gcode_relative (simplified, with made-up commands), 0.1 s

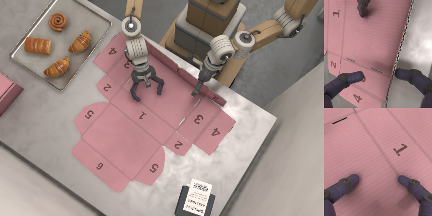R 517 -14 17, 36 40 -84, 75 -66 1, 68, tips 0 -41 143, 0 43 146. L 405 133 75, 40 -9 -91, -91 -12 -39, 49, tips 0 36 134, 0 -30 130. Base. Camera 780 220 1360, -18 -12 -98, -53 85 -1

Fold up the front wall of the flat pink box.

T1 G91 G1 X-0.3 Y0.1 Z0.2 A0.0 B0.0 C0.0 S68.2
T2 G91 G1 X-17.2 Y8.7 Z1.7 A-4.0 B1.0 C8.6 S46.9
T2 M100 (thumb) 0.0 -2.1 -2.0
